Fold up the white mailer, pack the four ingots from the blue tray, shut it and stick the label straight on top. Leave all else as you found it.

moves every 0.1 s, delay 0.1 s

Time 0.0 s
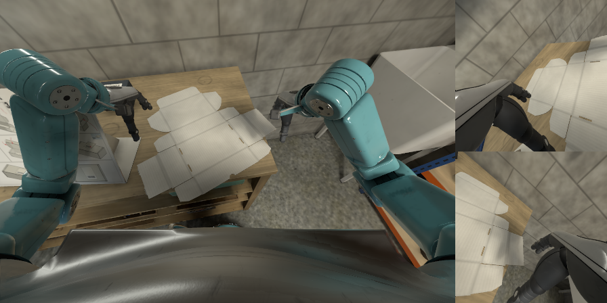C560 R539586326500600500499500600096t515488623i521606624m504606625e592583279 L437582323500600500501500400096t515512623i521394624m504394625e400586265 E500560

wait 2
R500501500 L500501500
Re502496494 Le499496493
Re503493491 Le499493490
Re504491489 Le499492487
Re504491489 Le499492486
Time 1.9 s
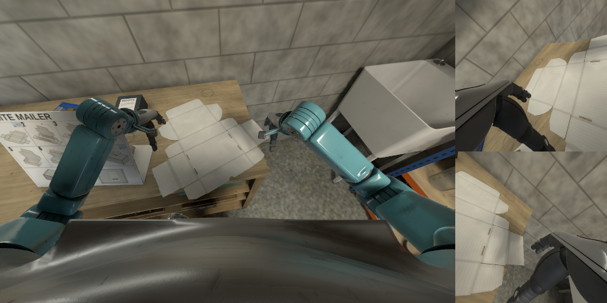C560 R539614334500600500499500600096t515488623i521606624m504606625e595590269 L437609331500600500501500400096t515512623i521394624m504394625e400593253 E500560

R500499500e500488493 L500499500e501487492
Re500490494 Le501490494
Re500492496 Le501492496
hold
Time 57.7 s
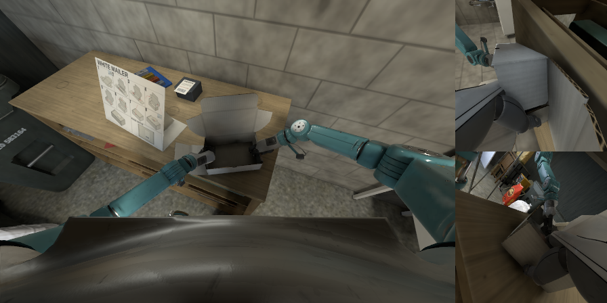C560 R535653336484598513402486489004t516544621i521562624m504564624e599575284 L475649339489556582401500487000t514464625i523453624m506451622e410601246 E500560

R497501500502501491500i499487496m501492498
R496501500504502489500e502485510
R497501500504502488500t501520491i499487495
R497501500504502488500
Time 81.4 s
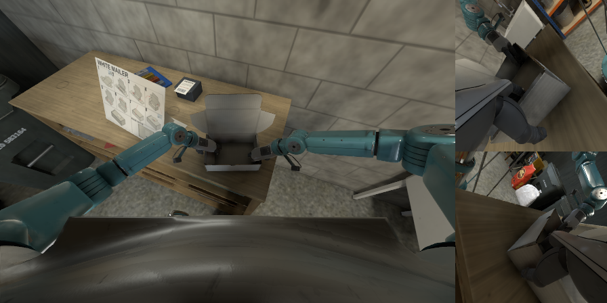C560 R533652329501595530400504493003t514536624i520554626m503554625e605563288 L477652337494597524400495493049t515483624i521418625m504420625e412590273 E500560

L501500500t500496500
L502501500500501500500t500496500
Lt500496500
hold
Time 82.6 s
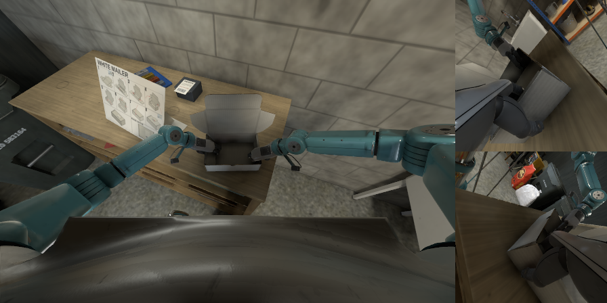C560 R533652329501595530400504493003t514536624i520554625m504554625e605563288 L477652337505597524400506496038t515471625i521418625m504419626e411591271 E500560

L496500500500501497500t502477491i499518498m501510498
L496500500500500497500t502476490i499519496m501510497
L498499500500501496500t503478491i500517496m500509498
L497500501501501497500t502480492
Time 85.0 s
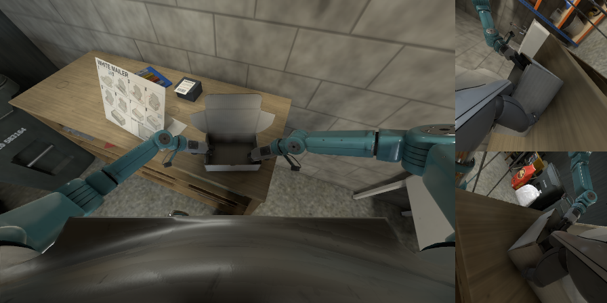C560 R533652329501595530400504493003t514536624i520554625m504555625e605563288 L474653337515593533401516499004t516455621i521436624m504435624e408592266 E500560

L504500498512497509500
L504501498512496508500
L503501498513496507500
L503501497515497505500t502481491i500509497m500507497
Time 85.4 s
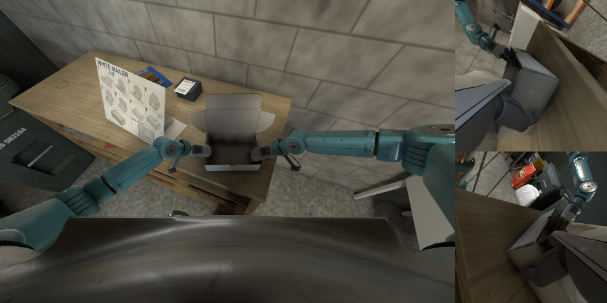C560 R533652329501595530400504493003t514536624i520554625m504555625e605563288 L474653337500588548400503495004t516455622i521437624m504436624e406593262 E500560

L503502498516498504500t502482492i500508498
L502502498517498503500
L502502498517498503500t501482492i499507498m500506497
L502504497517498503500t500482492i499506498m500505498
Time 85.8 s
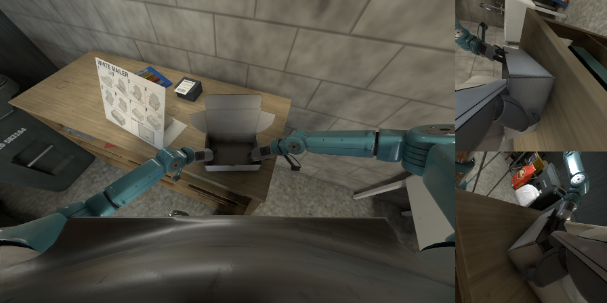C560 R533652329501595530400504493003t514536624i520554625m504555625e605563288 L474652337494575566400499491005t517457623i522437624m504437623e408598254 E500560

L501506498512499503500t499483492
Lt498484493i500504499m500503499
L500508499505501501500t500483492i499506498
Lt499483493m500502500
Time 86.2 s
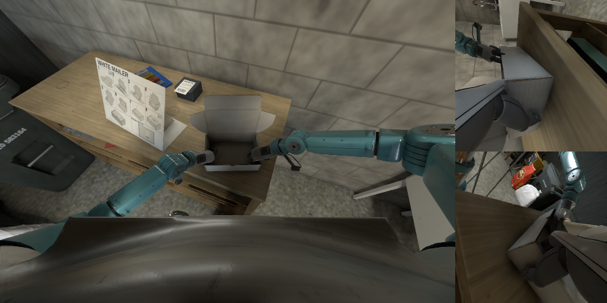C560 R533652329501595530400504493003t514536624i520554625m504555625e605562288 L474651337490569572401497489005t518458623i521438624m504437623e410601248 E500560

Lt499484493
hold
Lt499485493i500505498 E501498
E510481
Li500505499 E523454
E536428
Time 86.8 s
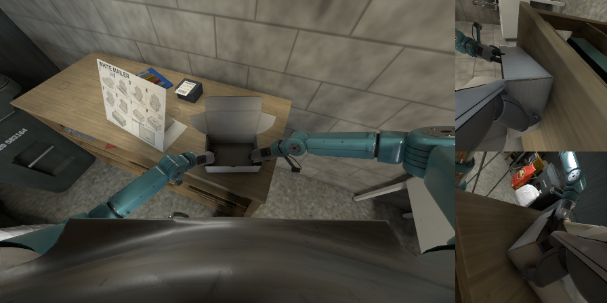C559 R534652329502595530400504494003t514536624i520554625m504555625e605563287 L476652337491569572401498490005t518458623i521438623m504437624e411601249 E501558

Ri499478490m500494498 E541420
E534434
hold
hold
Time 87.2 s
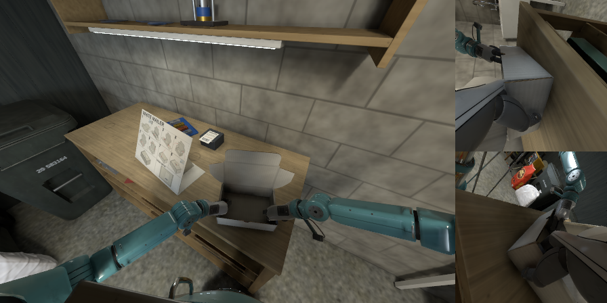C541 R549659317506595529401504510003t514536624i521554626m503554625e613570265 L493658335503569572400498506005t518458623i521438624m504437624e415608258 E510541

Ri498479490m501495498
hold
hold
Ri497480491 Lm500503499
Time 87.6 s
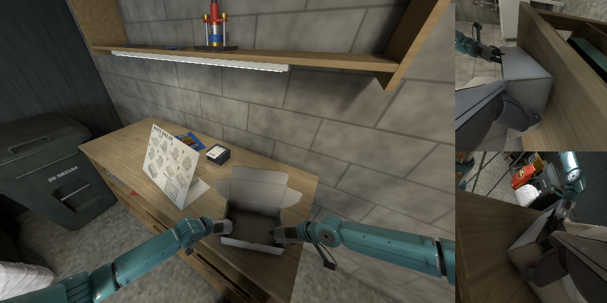C537 R552660315507595529401503513003t515536624i522554626m504554625e614571260 L496660335505569572400498509005t518458623i521438624m504437624e416609260 E511537

Lt498485494
R500500501500500500500
hold
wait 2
R500500501500500500500
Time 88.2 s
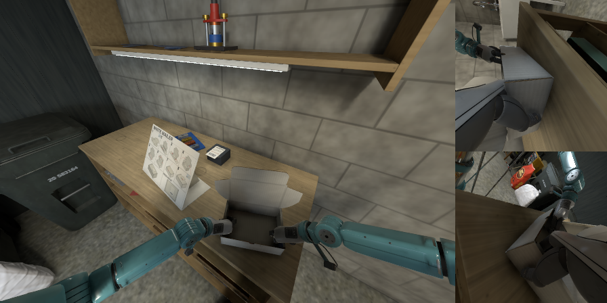C537 R552660315507595529401503513003t516536624i523554626m504555625e614571260 L496660335505569572400498510005t518458623i521438624m504437624e416609260 E511537

hold
R500501501
hold
R500500501
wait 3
R501504500t501524490i497483492 L499507499t499487495i500504499m500502499
R501507499499499499500t500510497i499493497m500498499 Lt499494498i500502499m500501499
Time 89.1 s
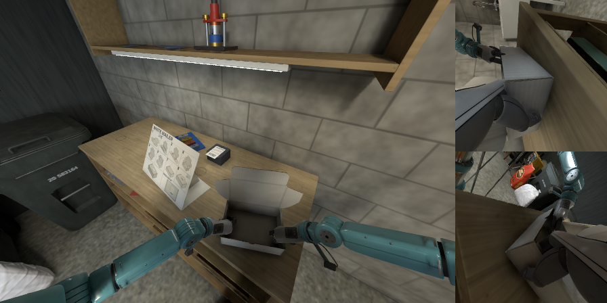C537 R552659315507595530401503514004t516536624i523554626m504555625e614571260 L496659334506568573400498510005t518458623i521438624m504437624e416609260 E511537

Rt500499500i499500500m500501500 L500505500t500501500i500499500m500499500
Ri499501500 L499501498t500501500m500499500
R501504498t500499500i500502500m500502500 L498482493t499502500i500498500m500498500
Rt500498500i500502500m500502500 L496460489i500497500m500497500
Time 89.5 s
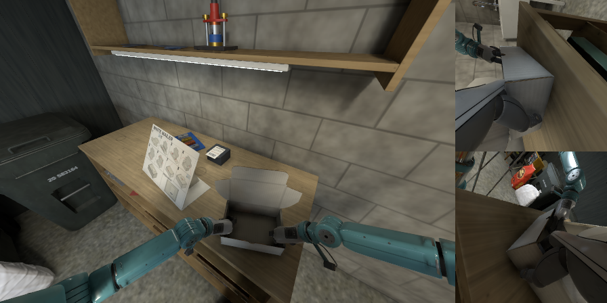C537 R552660315507595529401504513007t516534624i523556626m504556625e614571260 L496659334506568573401498510009t518460624i521437624m504437624e415609259 E512537

Rt500496500i500505500m500505500 L493448489502499498500t499505499i500495500m500495500
R500498499t500490500i499514499m500510500 L489448492499498497500t499516500i500489501m500489501
R500487500t500486500i499516499m500513500 L480450497495496494500t498522500i500483501m500484501
R500475501t500484500i498517499m500514500 L473452501493493492500t498524501i500480501m500482501
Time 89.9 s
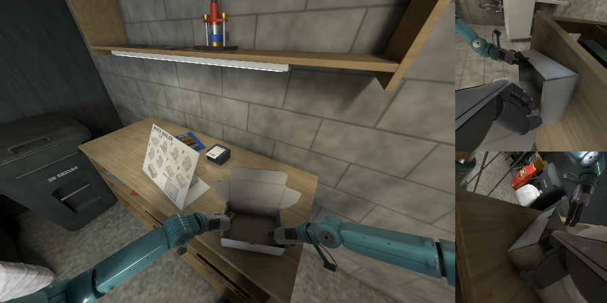C537 R552661315508595529401504513017t516530624i523562626m504561625e614571260 L493640330506567574400500509020t517466623i521431624m504430624e409607257 E511537

R500469501t500483500i499516500m500516500 L468454503492492491500t499522501i500480501m500481501e474483500
R500469500t500485500i499514500m500517500 L467455504492492490500t499520500i500482500m500482500
R501469500499500500500t500491500 L466458506492491489500t500518500i500484499m500482500
R502470501498500501500m500507500 L465461508492489490500t500517499i500489499m500487500
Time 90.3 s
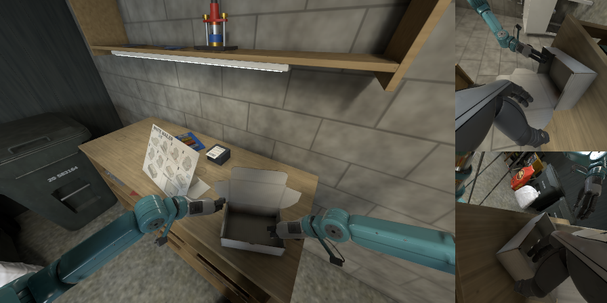C537 R552649315508595529401504513057t516510624i522583625m504581625e618565258 L481620330508574567401513498073t515494625i521406626m504407625e397599257 E512537

R505470503497501502500 L463465509492489490500t500512498i500494499
R507471504496503502500 L461470511493488489500
R510471504495504503500e507484496 L459474513494487489500e480481486
R510473505495503504500e506484497 L458477515495486489500
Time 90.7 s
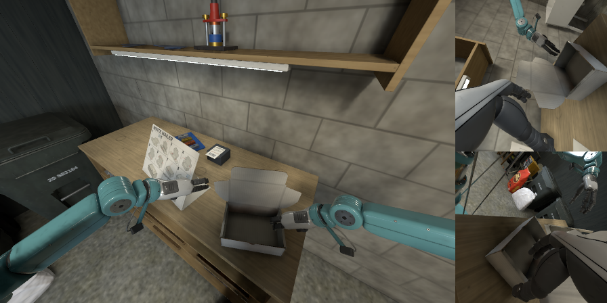C537 R554636316506597525401503515067t516506624i521587625m504587625e621559257 L465605333510580560406528479096t515512623i521395624m504394626e385589255 E511537

R507483504497502502500e503492498 L457480516495485489500
L456481516495484489500
L456482516495484490500
L457483516495484490500
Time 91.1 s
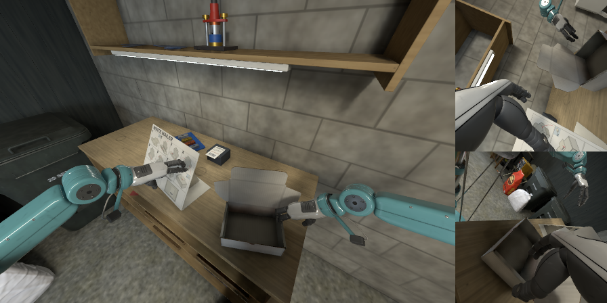C537 R557628317504598521402500518067t516506624i521587625m504588625e623555255 L447596339512582556419540458096t515512623i521394624m504394626e379583248 E511537

L458485516496484491500
L458486515496484491500
L459487514496483492500
L460488514497483493500
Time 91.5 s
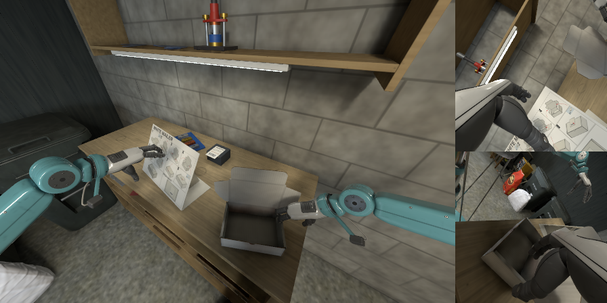C537 R557629317504598521402500518067t516506624i521587625m504588625e623555255 L428589346512584552437547438096t515512623i521394624m504394626e378582245 E511537

L461489514497483494500
L462491513497482494500
L463492512498481495500
L463493512498481496500
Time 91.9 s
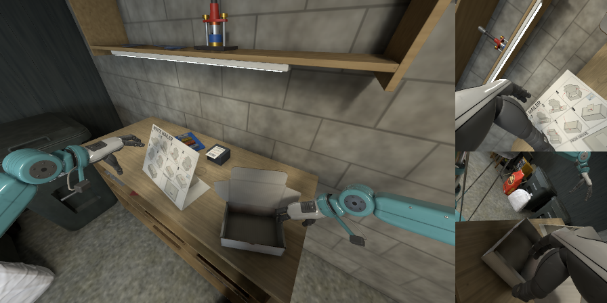C537 R557629317504598521402500518067t516506624i521587625m504588625e623555255 L411584351507586551460549423096t515512623i521394624m504394626e379583246 E511537

L464494511498481496500
L465496511498481497500
L465497511498481497500
L466496511498481498500
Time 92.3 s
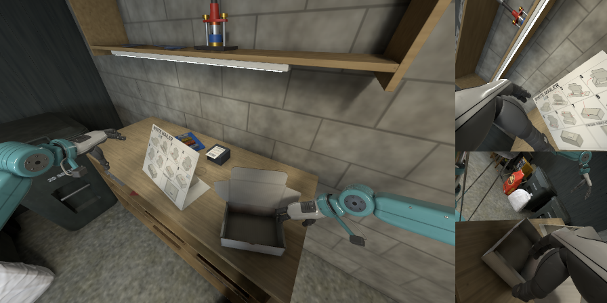C537 R557629317504598521402500518067t516506624i521587625m504588625e623555255 L396582356499587549487548413096t515512623i521394624m504394626e380583248 E511537

L466496511498481498500
L466497511498480498500
L465497511499480498500
L465496511499481498500
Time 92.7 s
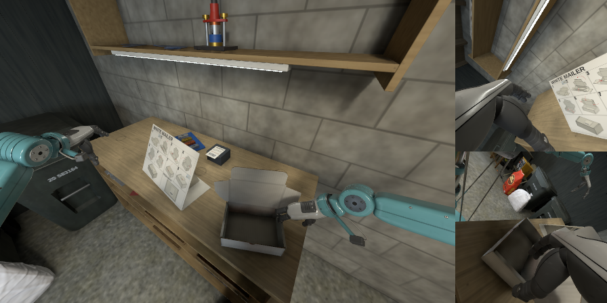C537 R557629317504598521402500518067t516506624i521587625m504588625e623555256 L380580360489589544514545412096t515512623i521394624m504394626e380582254 E511537

L465496511498481497500
L468497511498482498500
L480498507499489499500
L493499502500496500500
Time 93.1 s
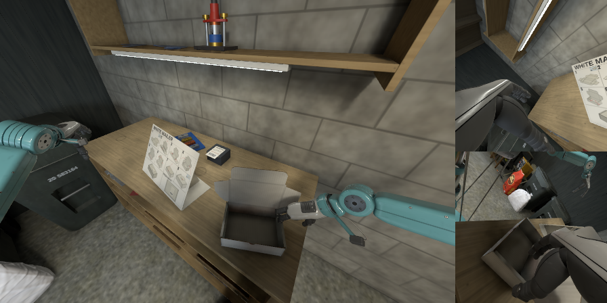C537 R557629317504598521402500518067t516506624i521587625m504588625e623555256 L365579365482591538539542418096t515512623i521394624m504394626e380579261 E511537

hold
hold
hold
hold
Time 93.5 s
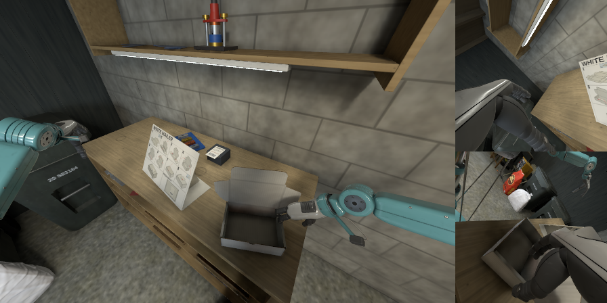C537 R557629317504598521402500518067t516506624i521587625m504588625e623555256 L363579365480591537542542420096t515512623i521394624m504394626e380578262 E511537

hold
B499502498
B498506495
B497511491
B495515488
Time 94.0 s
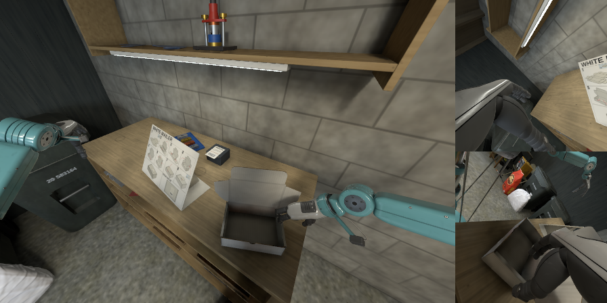C537 R557629317504598521402500518067t516506624i521587625m504588625e623555256 L363578365480591537542542420096t515512623i521394624m504394626e380578262 E511537

B493519485
B492523481
B491527477
B490531474
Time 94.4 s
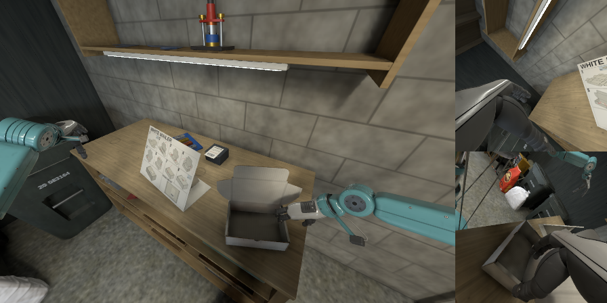C537 R557629317504598521402500518067t516506624i521587625m504588625e624555257 L363579365480591537542542420096t515512623i521394624m504394626e381578262 E511537

B489535472
B488539469
B487543465
B486546462
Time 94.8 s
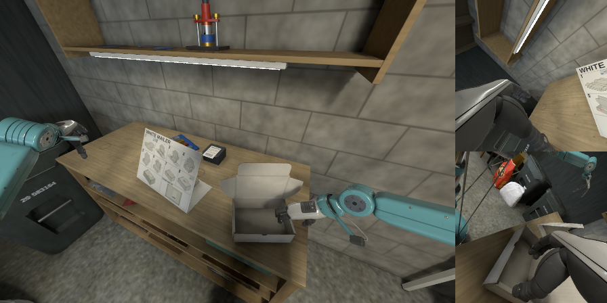C537 R557629317504598521402500518067t516506624i521587625m504588625e625555258 L363579365480591537542542420096t515512623i521394624m504394626e382578261 E511537

B485549460
B484552458
B484555455
B483557453
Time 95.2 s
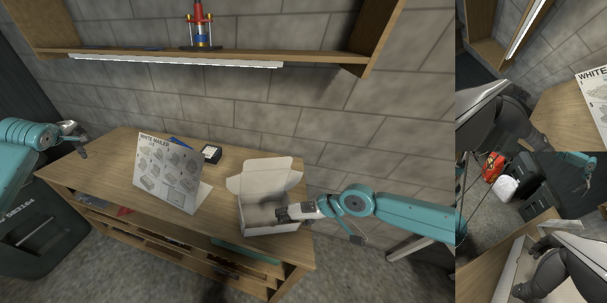C537 R557629317504598521402500518067t516506624i521587625m504588625e625555258 L363579365480591537542542420096t515512623i521394624m504394626e382578261 E511537

B482560451
B482562449
B481564448
B481566447
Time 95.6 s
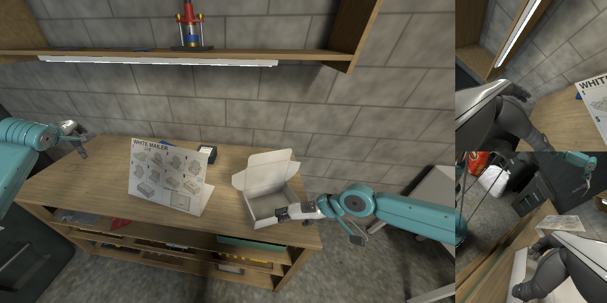C537 R557629317504598521402500518067t516506624i521587625m504588625e626555259 L364579365480591537542542420096t515512623i521394624m504394626e383578261 E511537

B480567445
B480568444
B480569444
B480570443
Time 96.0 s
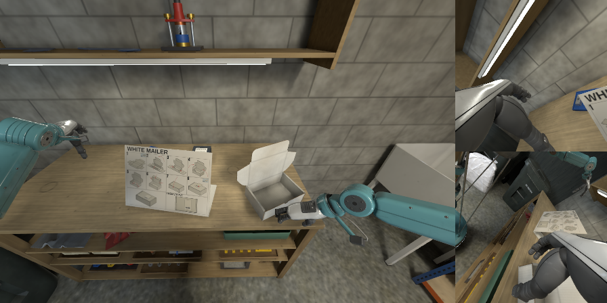C537 R557629317504598521402500518067t516506624i521587625m504588625e626555259 L364579365480591537542542420096t515512623i521394624m504394626e383578261 E511537

B480570443
B480570443
B480570443
B480570443
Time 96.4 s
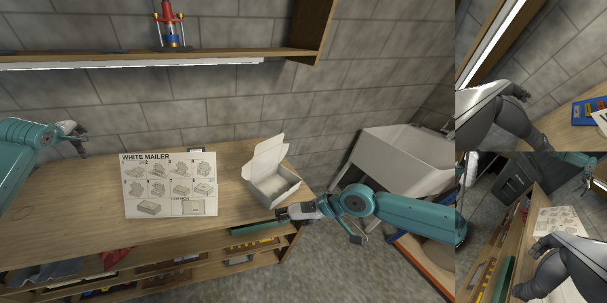C537 R557629317504598521402500518067t516506624i521587625m504588625e626555259 L364579365480591537542542420096t515512623i521394624m504394626e383578261 E512537

B480569444
B480568445
B480566446
B481565447
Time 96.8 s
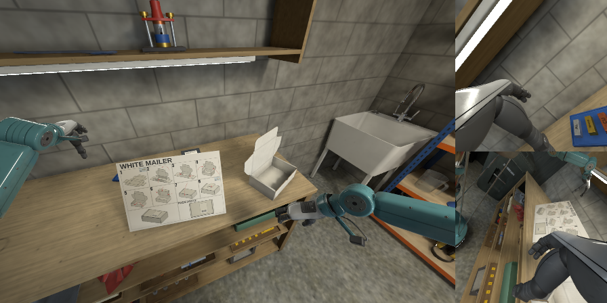C537 R557629317504598521402500518067t516506624i521587625m504588625e626555259 L364579365480591537542542420096t515512623i521394624m504394626e383578261 E512537

B482563448
B482561450
B482559452
B483556454
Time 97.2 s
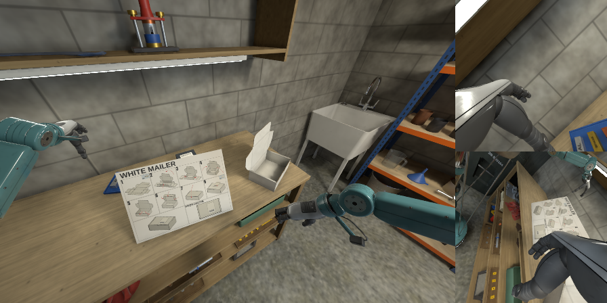C537 R557629317504598521402500518067t516506624i521587625m504588625e626555258 L364579365480591537542542420096t515512623i521394624m504394626e383578261 E512537

R500500500 B484553456
B485551459
B485548461
B486544464
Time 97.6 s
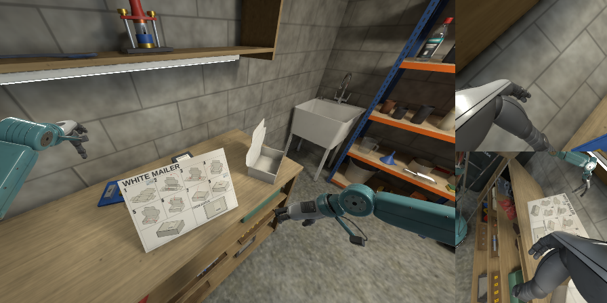C537 R557629317504598521402500518067t516506624i521587625m504588625e625555258 L364579365480591537542542420096t515512623i521394624m504394626e382578261 E511537

B487540467
B488537470
B490533472
B491529476
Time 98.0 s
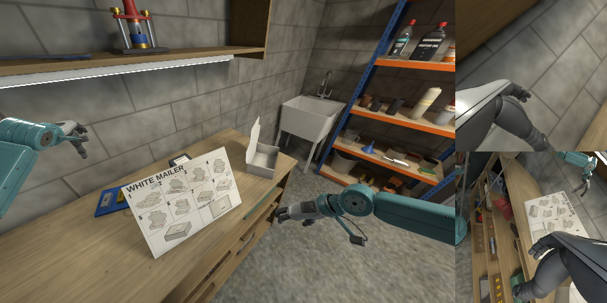C537 R557629317504598521402500518067t516506624i521587625m504588625e625555257 L364579365480591537542542420096t515512623i521394624m504394626e382578262 E512537

B492525479
B493521483
B494517486
B495513489
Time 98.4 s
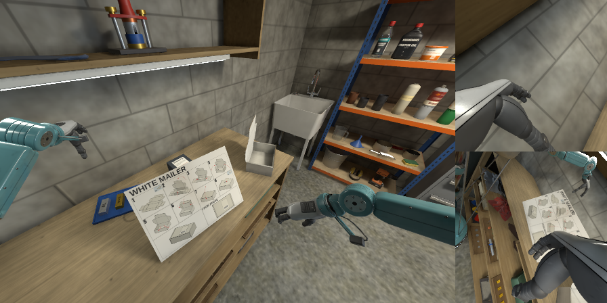C537 R557629317504598521402500518067t516506624i521587625m504588625e624555256 L364579365480591537542542420096t515512623i521394624m504394626e381578262 E512537

B497509493
B499504497
hold
hold
